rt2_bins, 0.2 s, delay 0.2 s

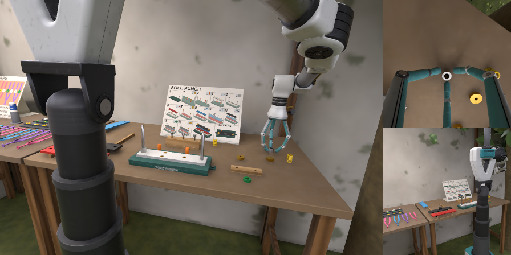R 574 -491 19, 0 0 -100, -100 -4 0, 32, tips 0 -23 199, 19 11 199, -20 11 200. Base. Camera -311 -327 351, 93 23 -29, 25 -97 4

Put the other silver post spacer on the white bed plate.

0 128 128 128 128 128 128 223 128 130 128 127 128 128 130 127 128 128 128 128
